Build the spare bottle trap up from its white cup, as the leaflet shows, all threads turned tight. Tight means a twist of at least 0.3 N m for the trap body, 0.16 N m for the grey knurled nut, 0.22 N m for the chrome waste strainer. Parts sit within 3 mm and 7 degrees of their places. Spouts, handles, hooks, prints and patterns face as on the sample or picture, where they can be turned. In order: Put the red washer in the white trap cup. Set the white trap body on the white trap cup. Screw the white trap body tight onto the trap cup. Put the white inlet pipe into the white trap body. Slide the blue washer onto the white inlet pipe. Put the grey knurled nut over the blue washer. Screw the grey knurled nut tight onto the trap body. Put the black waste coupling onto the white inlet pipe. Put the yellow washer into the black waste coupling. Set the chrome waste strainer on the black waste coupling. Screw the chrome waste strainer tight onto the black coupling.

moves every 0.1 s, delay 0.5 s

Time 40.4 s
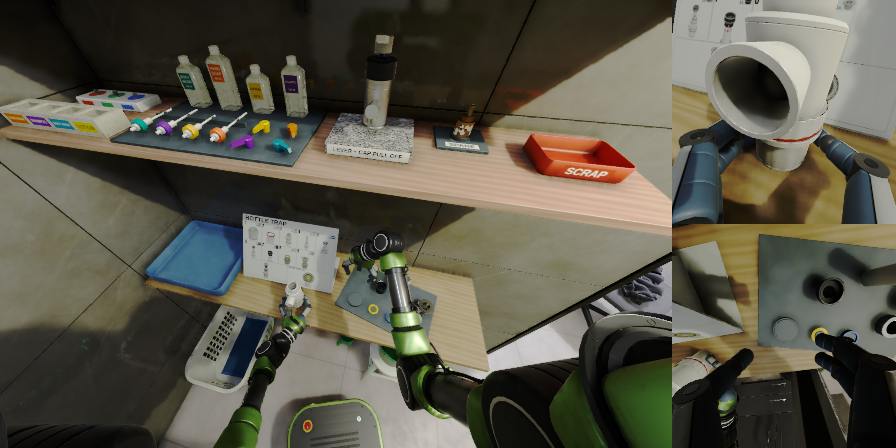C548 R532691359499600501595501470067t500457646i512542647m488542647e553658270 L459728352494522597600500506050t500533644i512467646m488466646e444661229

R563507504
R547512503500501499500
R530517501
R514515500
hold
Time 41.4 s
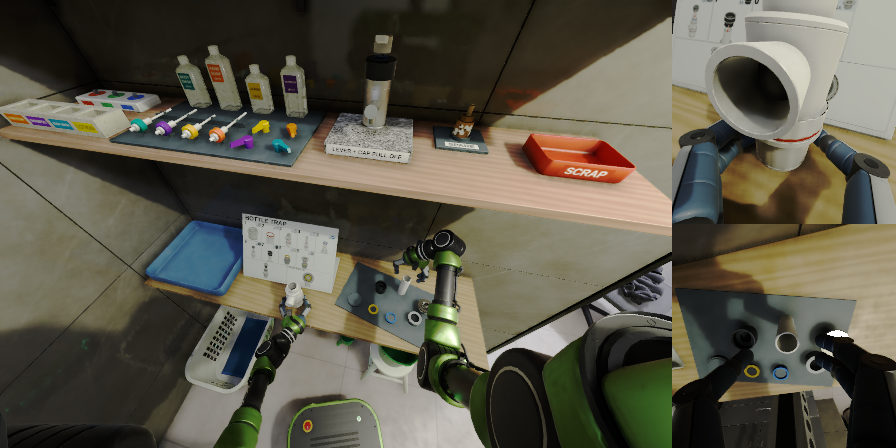C548 R572697362499600500595501468067t500457646i512542647m488542647e563657275 L459728351494522597600500507050t500533644i512467646m488466646e444661229

hold
hold
R499499499
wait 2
R498507500t500508500i500492500m500492500
R498515500t500501500i500499500m500499500
R498521500499501500500t500505499i500496500m500496500
R499522500t500505500i500495500m500495500
R500516499t500505500i500495500m500495500
R500509499500500500500t500505500i500495500m500495500
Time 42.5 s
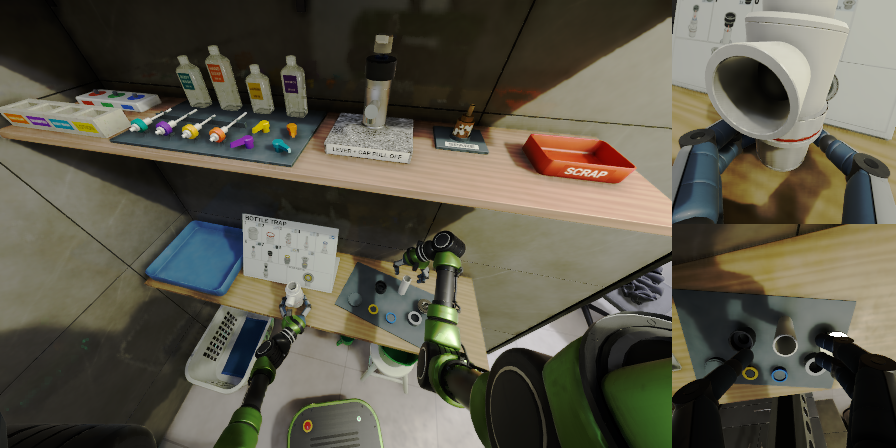C548 R572698362499600501595501467065t500458646i512541647m488541647e563657275 L459728352494522597600500507050t500533644i512467646m488466646e444661229

Rt500501500i500499500m500499500
Rt500506499i500496499m500496499
Rt500502500i500497500m500497500
Rt500504500
Rt500503500i500497500m500497500
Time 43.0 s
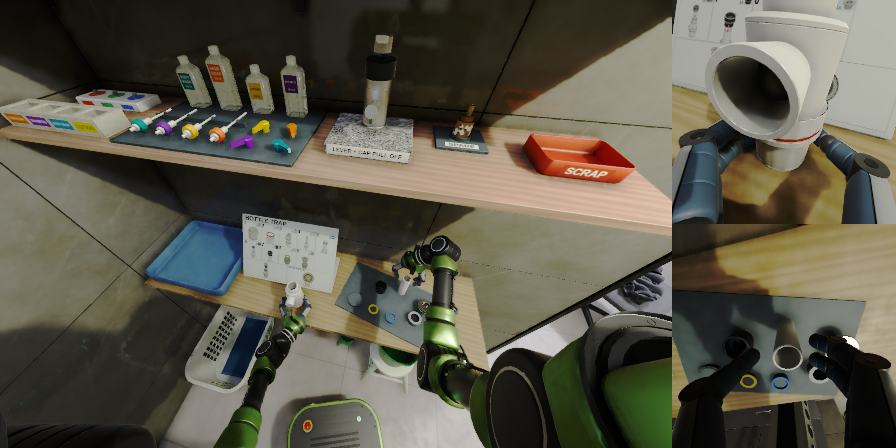C548 R572705362499600500594500467051t500465646i512534647m488534647e563657274 L459728351494522597600500507050t500533644i512467646m488466646e444661229

Rt500512500i500489500m500489500
Ri500488500m500488500
Rt500501500i500499500m500499500
Rt500505499i500496499m500496499
Rt500508497i500495498m500494498
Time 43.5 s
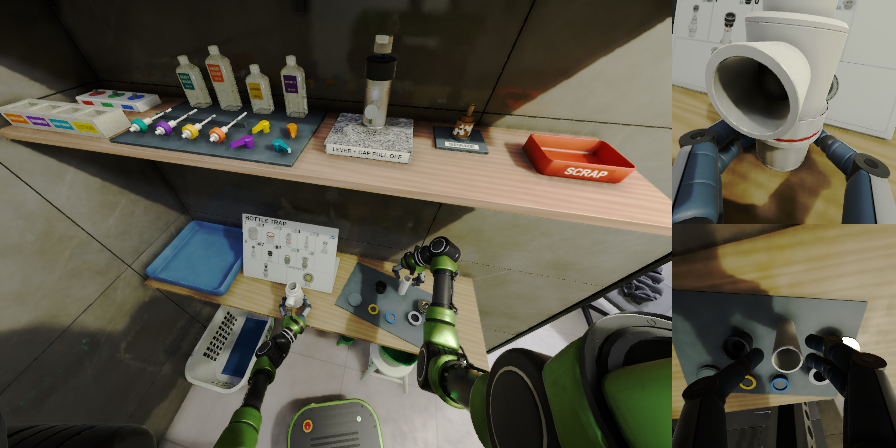C548 R572706362499600500594501467042t500471645i512530647m488530647e563657274 L459728352494522597600500507050t500533644i512467646m488466646e444661229

R500498500t500512497i500491498m500491498
R500491500t500509497m500492498
R498481499m500492498
R492467499500498500500
R482458497500497500500
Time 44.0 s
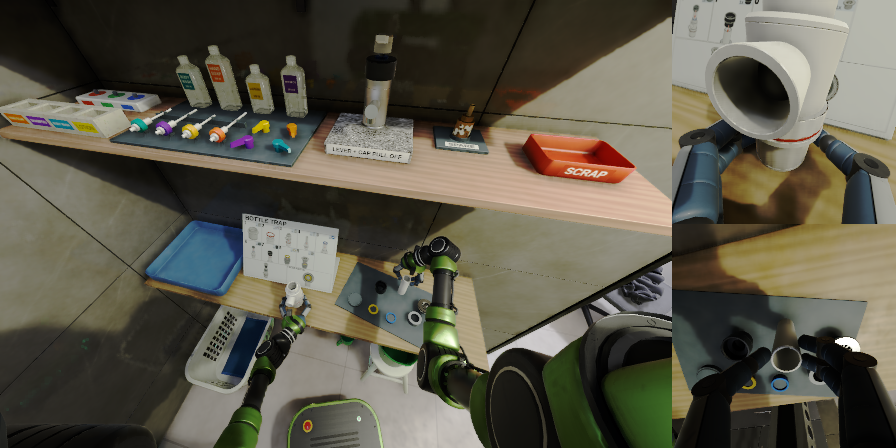C548 R572706362499600500594501467025t500479645i512522646m488522646e563657274 L459728352494522597600500507050t500533644i512467646m488466646e444661229

R465460497500496500500
R450467495500495500500
R438475494500495500500
R432479493500494500500
R430481493500495501500
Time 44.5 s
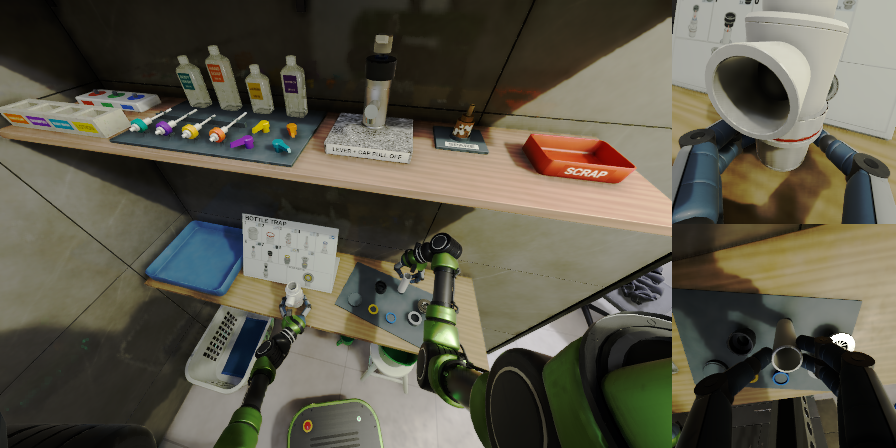C548 R570697362499600500595500468024t500481645i512521646m488522646e563657275 L459728351494522597600500507050t500533644i512467646m488466646e444661229

R430482493500494501500
R431482493500495501500
R431482493500494501500
R430481493500495501500
R430481493500494501500
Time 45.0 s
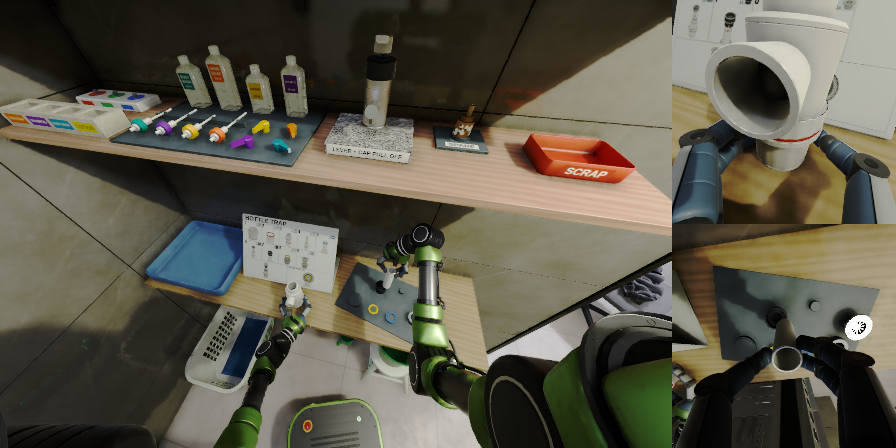C548 R547687360500600500597500475024t500481645i512521646m488522646e557657274 L459728352494522597600500507050t500533644i512467646m488466646e444661229

R430482493500495500500
R431482493500494500500
R430482493500494500500
R431482493500494501500
R430482493500495501500
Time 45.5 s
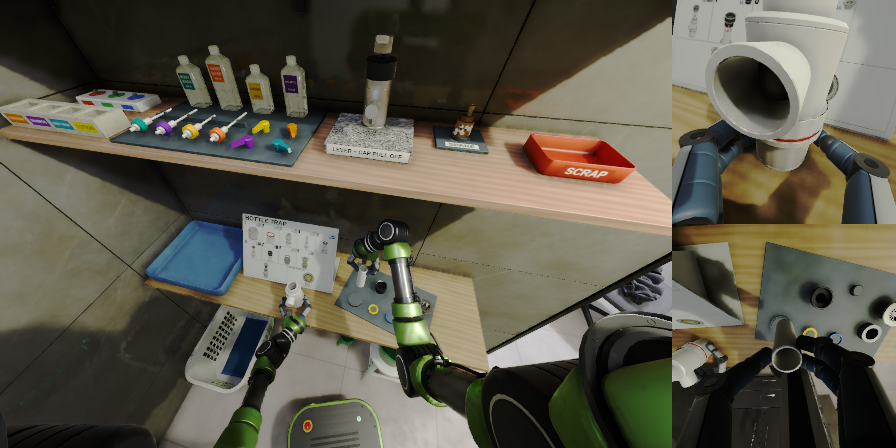C548 R520680358499600500598501482024t500481645i512521646m488522646e550657276 L459728352494522597600500507050t500533644i512467646m488466646e444661229

R430482493500495501500
R431482493500495501500
R431482493500495501500
R433484493501495501500
R438489494501495500500
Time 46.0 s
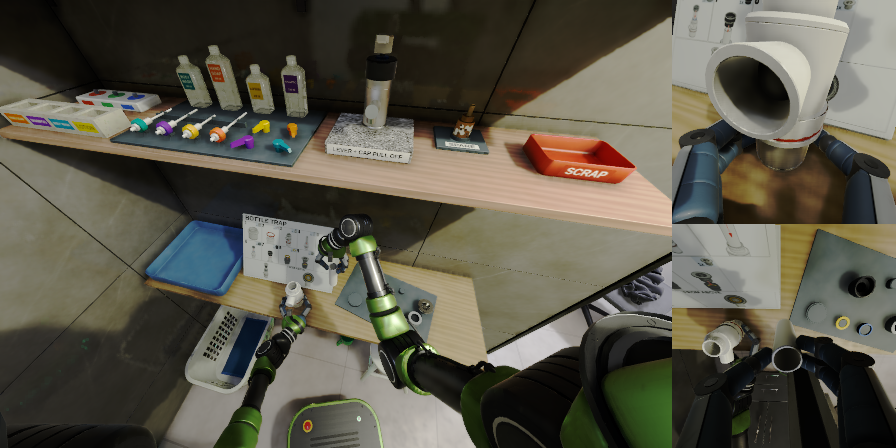C548 R492673356500600500600500490024t500481645i512521646m488522646e540653282 L459728351494522597600500507050t500533644i512467646m488466646e444661229

R454500495501496501500
R472510497500497501500
R488512498500498501500
Ri500492498m500491498
hold
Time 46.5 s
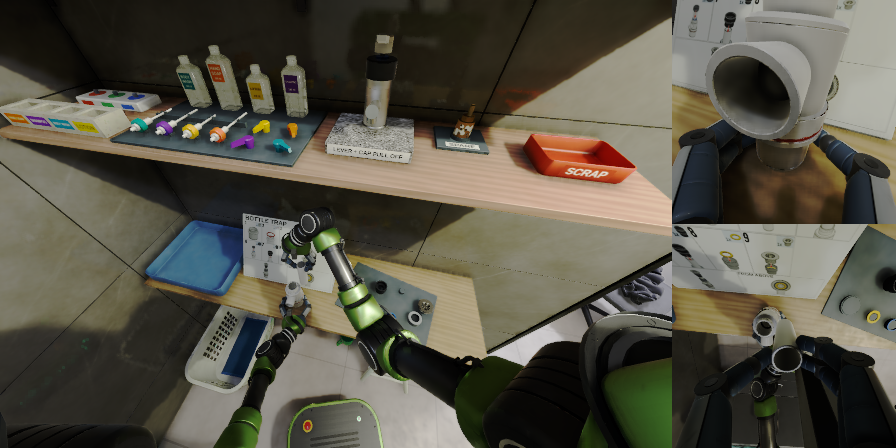C548 R465666353500600500600500497024t500481645i512521646m488522646e527647288 L459728351494522597600500507050t500533645i512467646m488466646e445661229

hold
hold
hold
hold
hold
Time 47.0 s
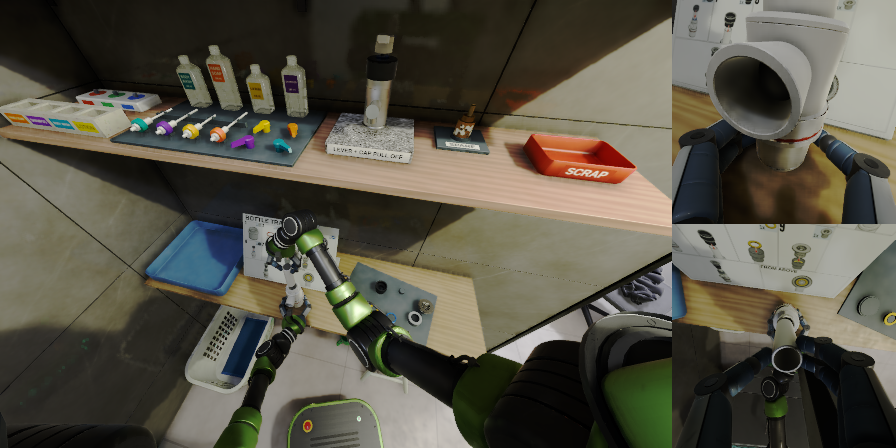C548 R458669353499600500600501500024t500480645i512521646m488522646e523646288 L459728351494522597600500506050t500534645i512467646m488466646e445661229

hold
hold
hold
R501500499
R502500499
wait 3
R500502498499500498500
R500505498499500497500
R500507498
R500508498 Lt500471492i500525492
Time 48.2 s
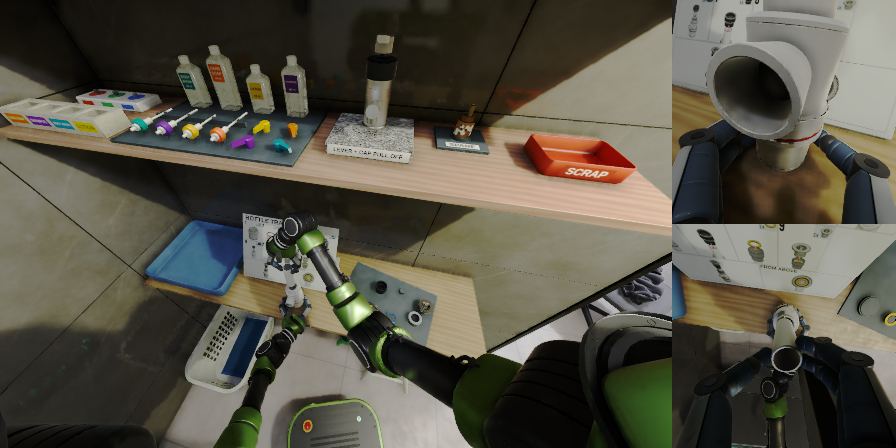C548 R458670353499600500600501500024t500480645i512521646m488521647e524646288 L459728351494522597600500506050t500534645i512467646m488466646e445661229

R500510499
R501512499
R501516499
R501520499
R501524499
R501526499
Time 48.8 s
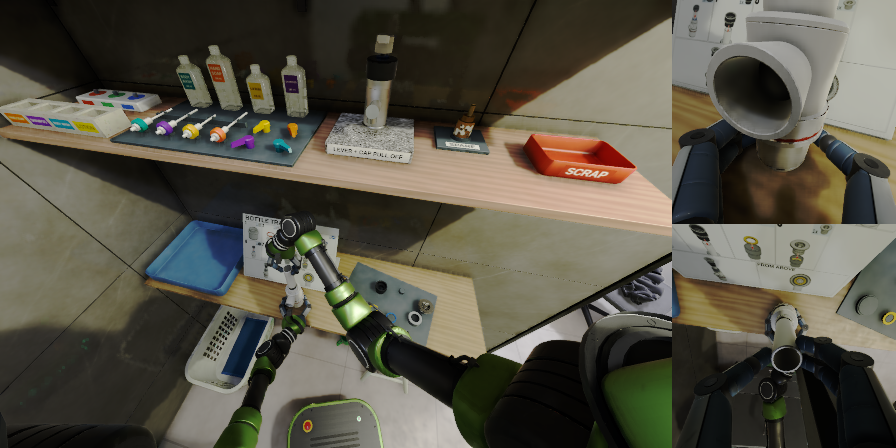C548 R458672352502600499600498500024t500480645i512521646m488521647e523646288 L459728351494522597600500506050t500534645i512467646m488466646e445661229

R501523499
R501519499
R501512499
hold
hold
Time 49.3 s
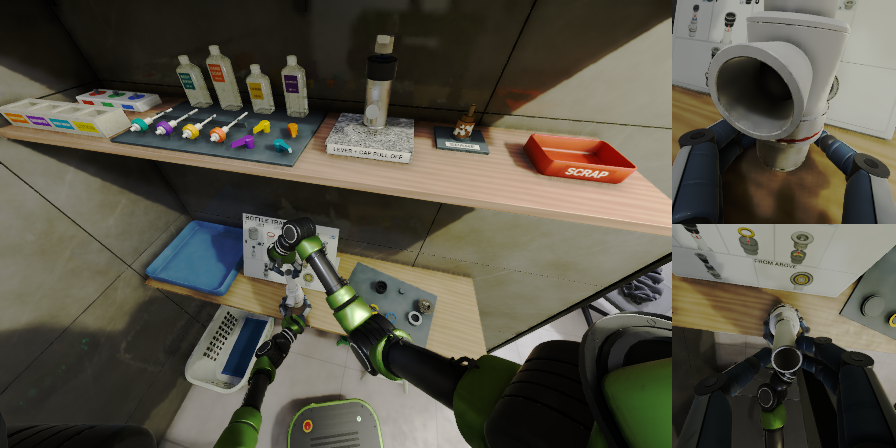C548 R458679352502600499600498500024t500480645i512521646m488521647e525647286 L459728351494522597600500506050t500534645i512467646m488466646e445661229

hold
hold
R501500500500501500500t500504499i500496499m500496499
Rt500501500i500499500m500499500
R500500500500502500500t500499500i500502500m500502500
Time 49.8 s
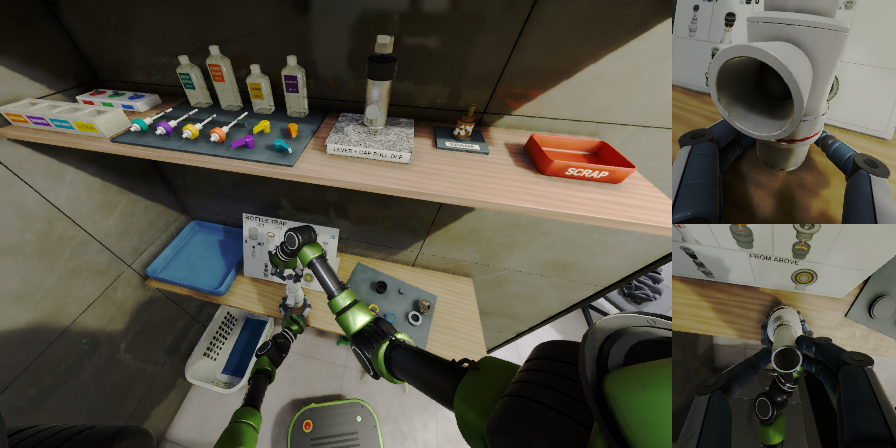C548 R458686352502600499600498500024t500480645i512521646m488521647e525648285 L459728351494522597600500506050t500534645i512467646m488466646e445661229

R500498499500502500500t500497500i500503500m500503500
R500490499t500496500i500504500m500504500
R502478499t500491500i500508500m500508500
R508463498t500487500i500511500m500511500
R516454497
R534468493i500506500
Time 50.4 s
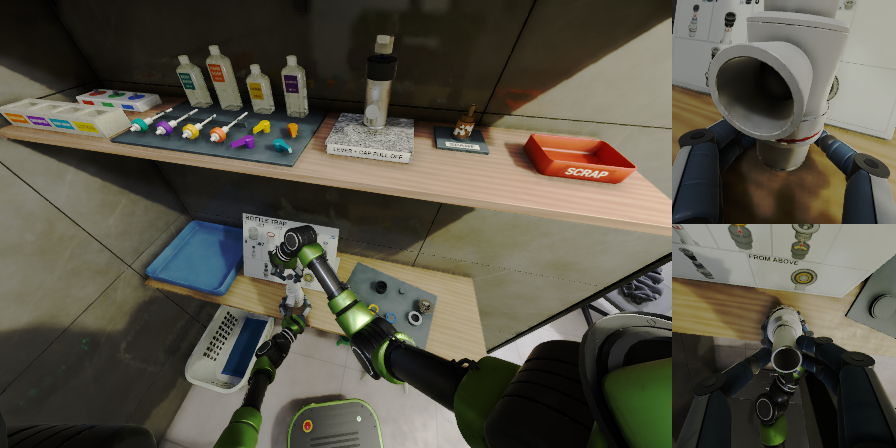C548 R458686352502600499600498498027t500478645i512523646m488523647e525648285 L459728352494522597600500506050t500534645i512467646m488466646e445661229

R550490489500501500500
R562512487
R566524486
R567530486
R566533485500500500500
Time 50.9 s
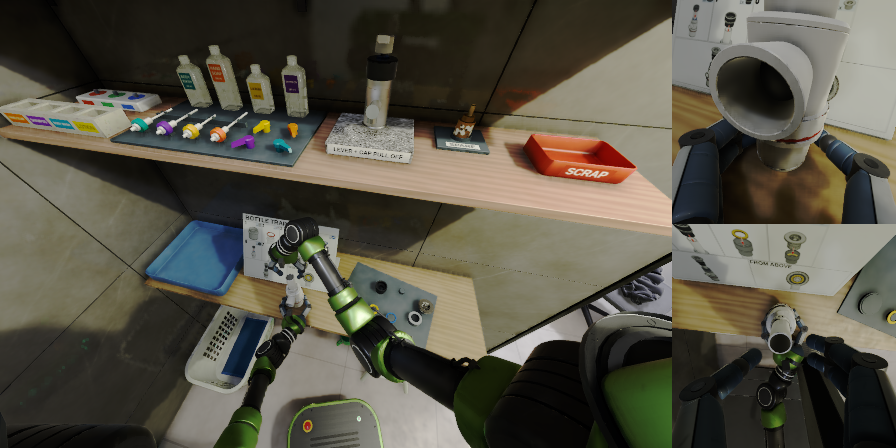C548 R462673352501600499600499498052t500465645i512534646m488534647e526648286 L459728351494522597600500506050t500534645i512467646m488466646e445661229

R566533486
R566533486500501500500
R566533486500501500500
R566534486
R565534486
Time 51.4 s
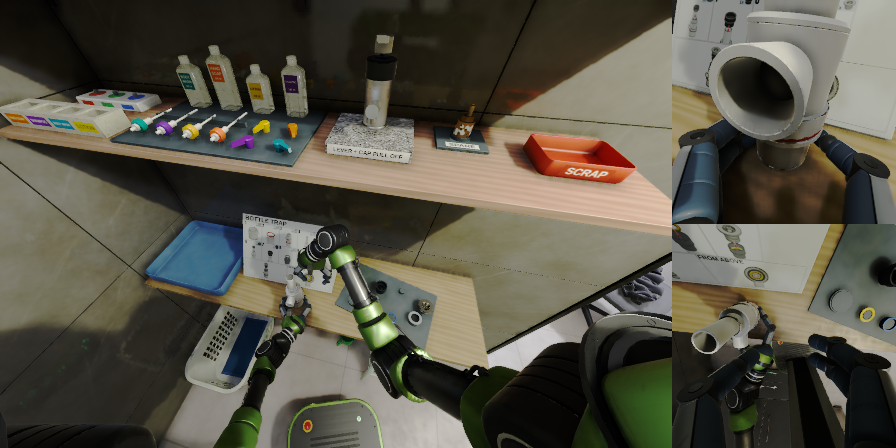C548 R490683346501600499600499497053t500464645i512535646m488535647e540656274 L459728351494522597600500506050t500534645i512467646m488466646e444661229

R565534486
R565533485500501500500
R566533485
R566533485
R565533486
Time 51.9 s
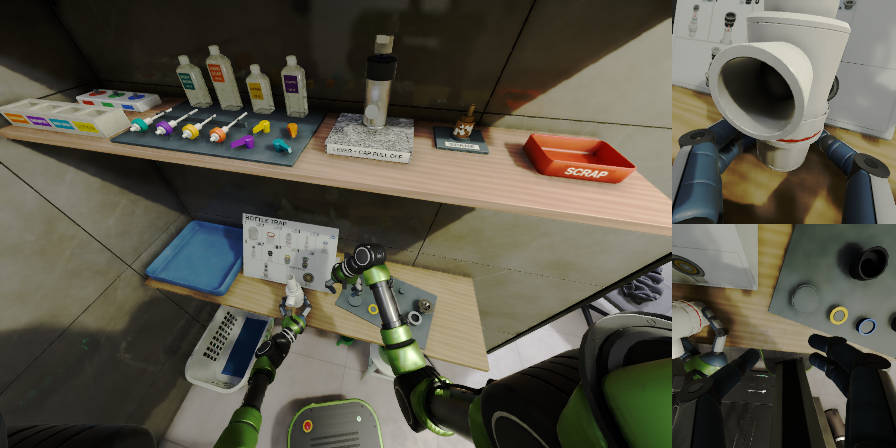C548 R513695342500600499600500496053t500464645i512535646m488535647e551661260 L459728352494522597600500506050t500534645i512467646m488466646e444661229

R562534486
R557534488501500500500
R542533490
R526529494
R512520496
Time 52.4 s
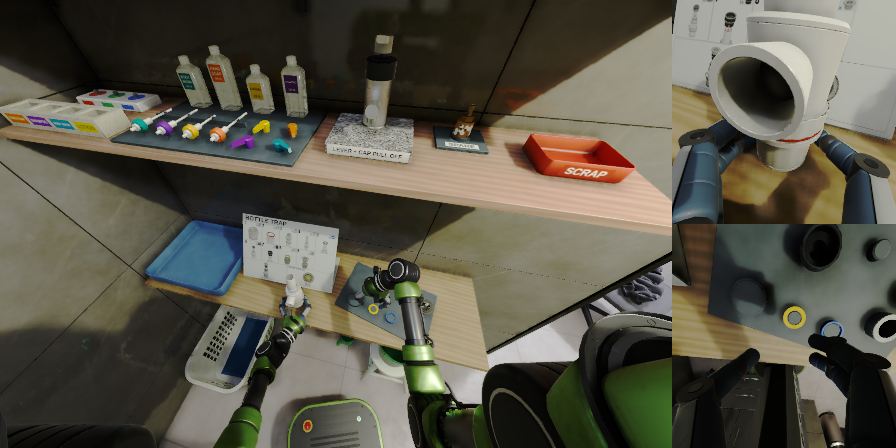C548 R539708336500600499600500495053t500464645i512535646m488535647e554662250 L459728352494522597600500506050t500534645i512467646m488466646e444661230

R505511498
hold
hold
hold
hold
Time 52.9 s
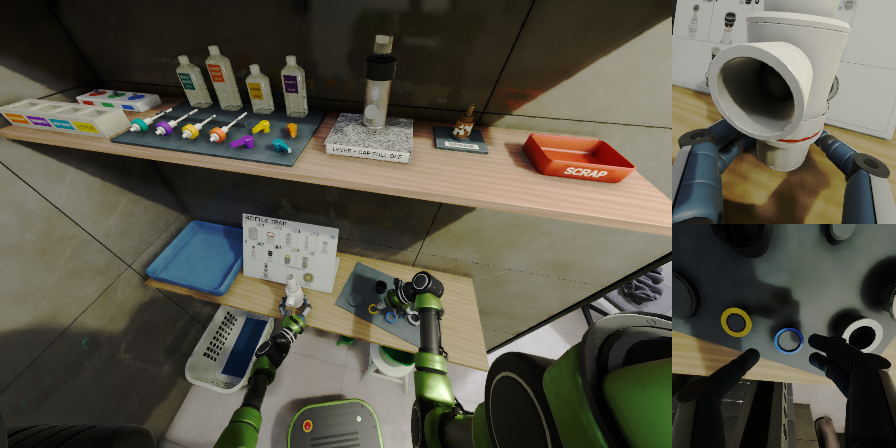C548 R555721333499600500600501495053t500464645i512535646m488535647e554662248 L459728352494522597600500507050t500534645i512467646m488466646e444661230

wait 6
R499500500
hold
hold
hold
R500505500
R500511500500501500500
R500515500
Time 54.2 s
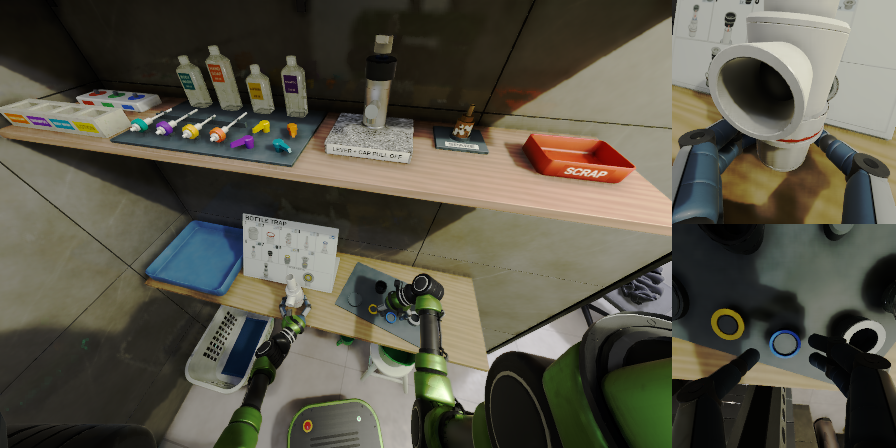C548 R555722333500600500600500495053t500464645i512535646m488535647e555662248 L459728352494522597600500507050t500534645i512467646m488466646e444661230

R500515500
R500511500
hold
hold
hold
hold
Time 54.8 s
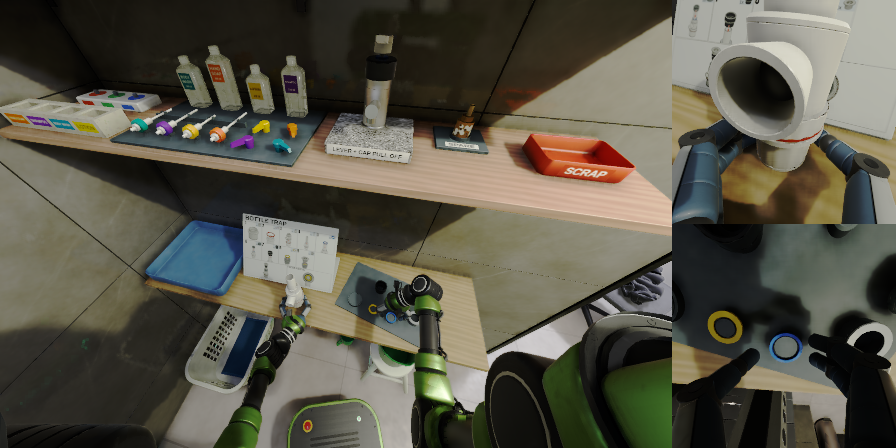C548 R555725333500600500600500494053t500464645i512535646m488535647e555662248 L459728352494522597600500507050t500534645i512467646m488466646e444661230

Rt500508501i500492500m500491500
Rt500511501i500488500m500488500
R499500499t500512500i500488500m500488500
Rt500504499i500497500m500497499
Rt500513496i500491498m500490497
Rt500523490i500483494m500481493
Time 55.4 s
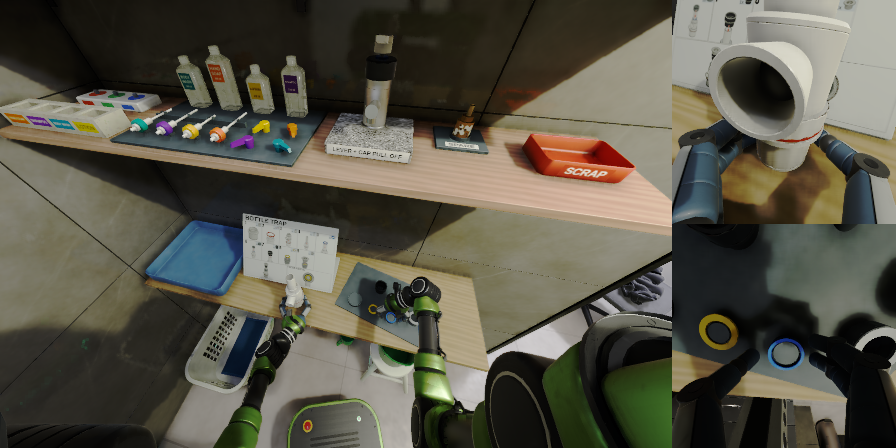C548 R555727333500600500600500494051t500465645i512534646m488534647e555662248 L459728352494522597600500507050t500534645i512467646m488466646e444661229

Rt500529487i500477491m500475491
Rt500527488
R500495500i500477492m500474491
R500486500
R498473500
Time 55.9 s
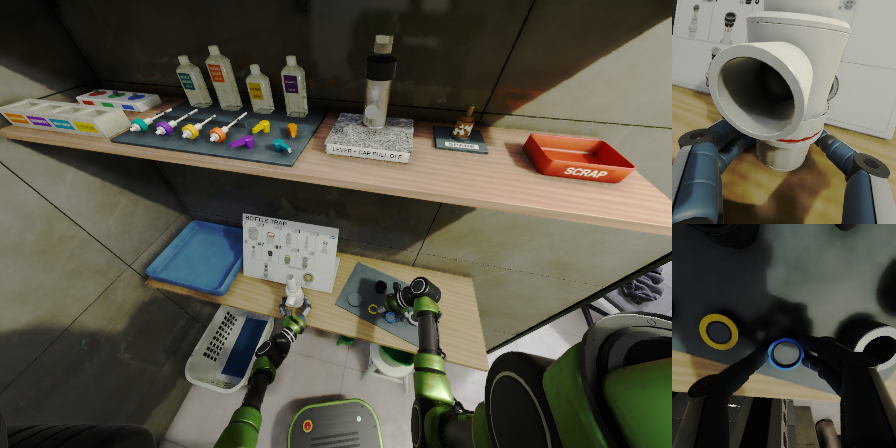C548 R555727333500600500600500494032t500476645i512524646m488526646e555662248 L459728352494522597600500507050t500534645i512467646m488466646e444661230

R494458501500499500500
R484448502
R472444505
R458449507499499500500
R447457510
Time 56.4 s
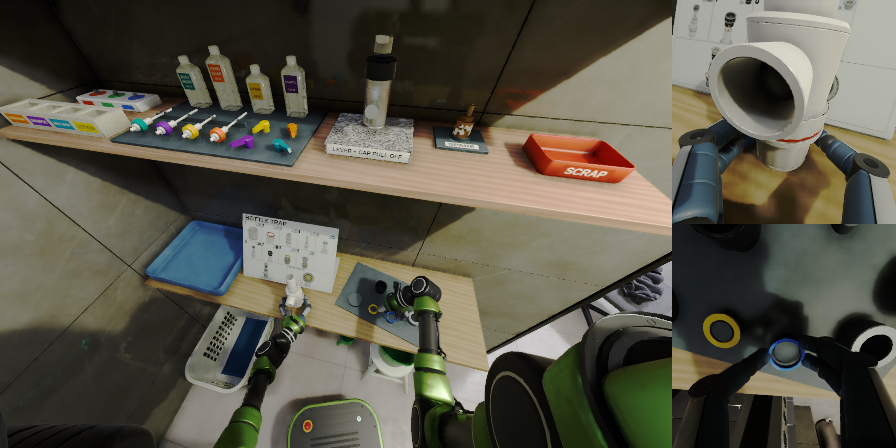C548 R555724333500600500600500494030t500477644i512524646m488526646e555662248 L459728352494522597600500507050t500534645i512467646m488466646e444661229

R439465512
R434470513500499501500
R432473513
R431475512500499501500
R431475513500499501500
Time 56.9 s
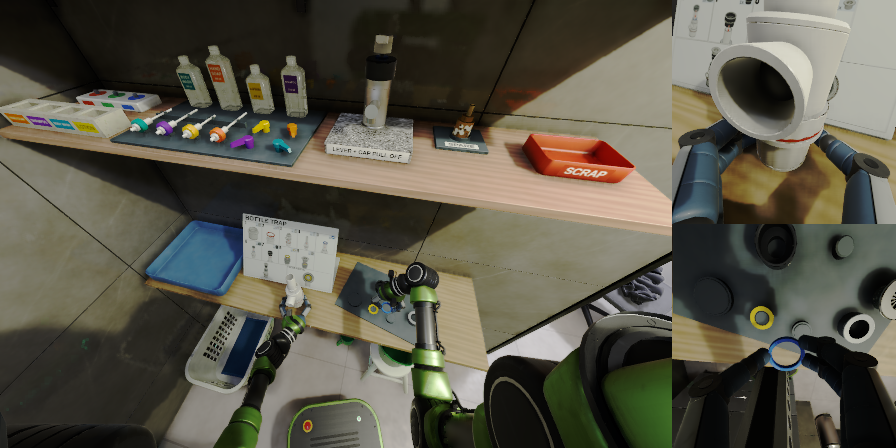C548 R541703336500600500600500496030t500477644i512524646m488526646e554662250 L459728352494522597600500507050t500534645i512467646m488466646e444661230

R431475513
R431475513500499501500
R431476512t500526489i500476491
R431475512500499501500
R431475512
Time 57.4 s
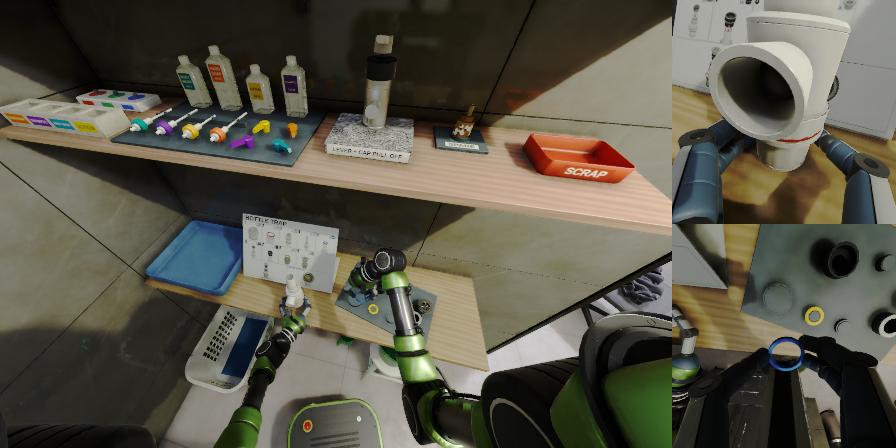C548 R514692342500600499600500497030t500477644i512524646m488526646e551661260 L459728352494522597600500507050t500534645i512467646m488466646e444661229

R431475513501499500500
R431475513501498500500
R433477513
R435479512
R445488510500499501500
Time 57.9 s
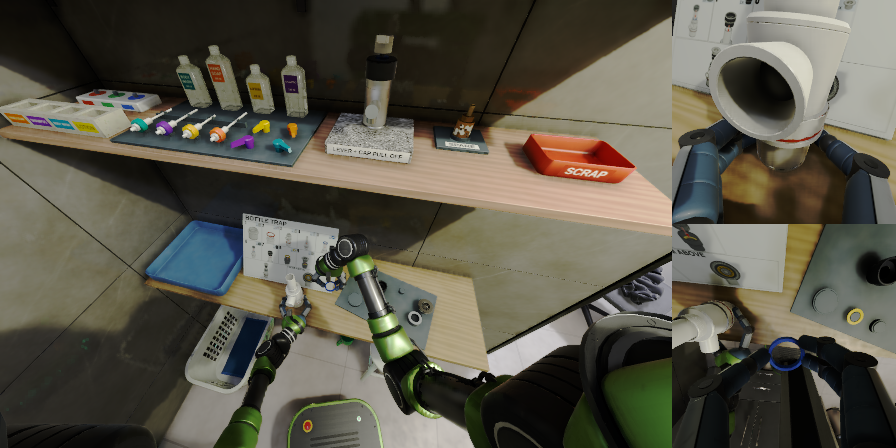C548 R490684347500600499600500498030t500477644i512524646m488526646e542657273 L459728352494522597600500507050t500534645i512467646m488466646e444661229

R462502506
R480510503
R492510501
hold
hold
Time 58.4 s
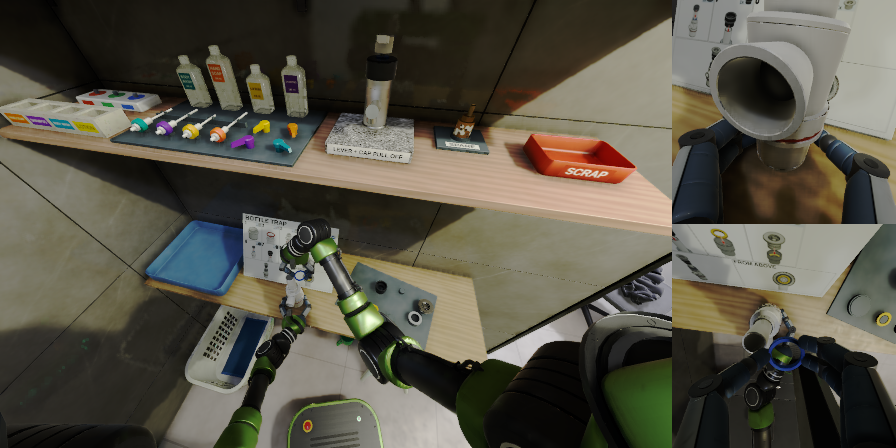C548 R464676352500600500600500500030t500477644i512524646m488525646e527649285 L459728351494522597600500507050t500534645i512467646m488466646e445661229

hold
R501500499
hold
hold
hold
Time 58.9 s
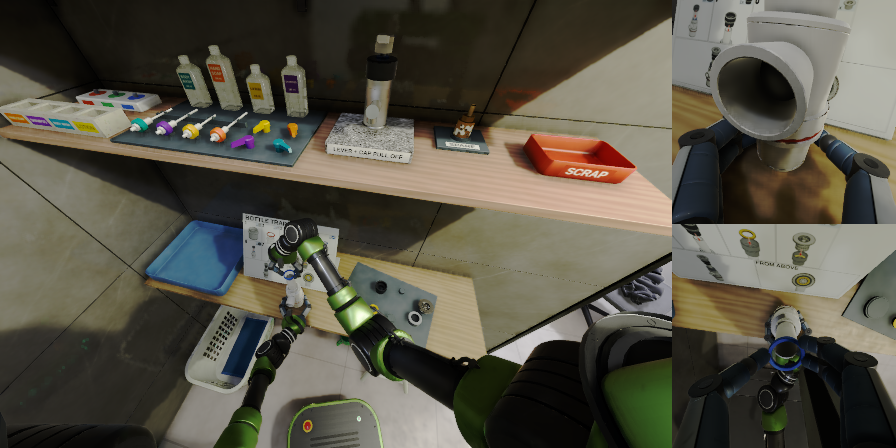C548 R458678353500600500600500500030t500477644i512524646m488525646e525647286 L459728351494522597600500506050t500534645i512468646m488466646e445661229

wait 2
R501502499500500498500
R500504498500500496500
R500507498500500496500
R500508499t500525490i500476490m500474490
R501509499
R501509499
R501509499
R501509499
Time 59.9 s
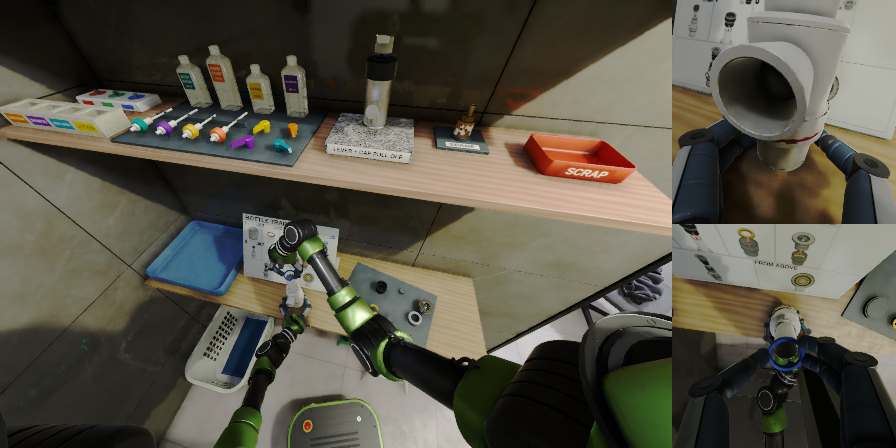C548 R458679353502600500600498500030t500477644i512524646m488526646e524647286 L459728351494522597600500507050t500534645i512468646m488466646e445661229

R501513499
R501518499
R501521499
R501523499
R501524499
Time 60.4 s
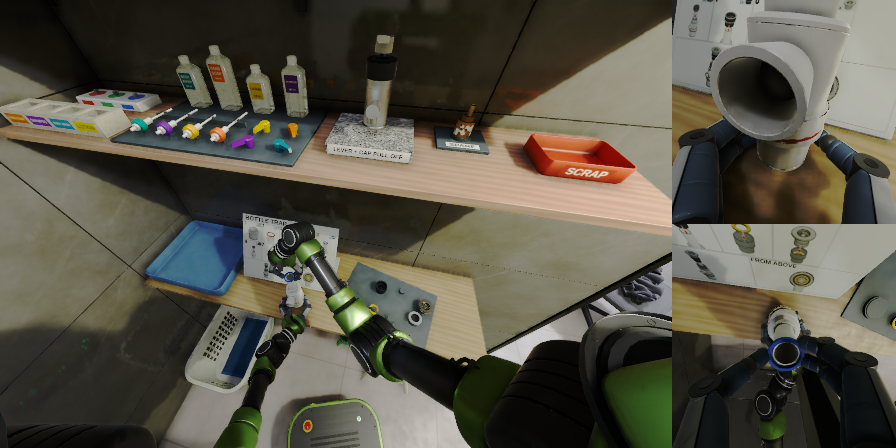C548 R458682353503600500600497500030t500476644i512523645m488525646e524647286 L459728351494522597600500507050t500534645i512468646m488466646e445661229

R501524499
R501524499
R501524499
R500522499
R500519499
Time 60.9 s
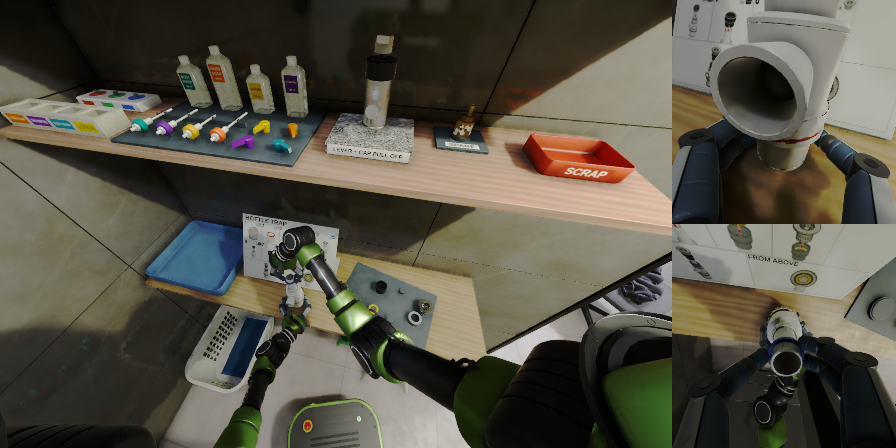C548 R458688353504600500600496500030t500476644i512523645m488525646e525648285 L459728352494522597600500507050t500534645i512468646m488466646e445661230

R500513499
hold
hold
hold
hold
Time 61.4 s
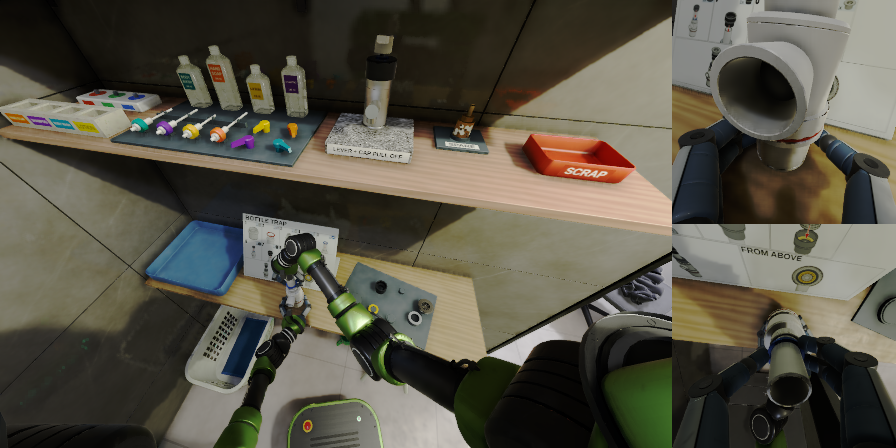C548 R458696353504600500600496500030t500476644i512523645m488525646e525648285 L459728352494522597600500507050t500534645i512468646m488466646e445661230

hold
hold
hold
hold
R501501499500501500500t500514496i500488497m500487497 L500504497
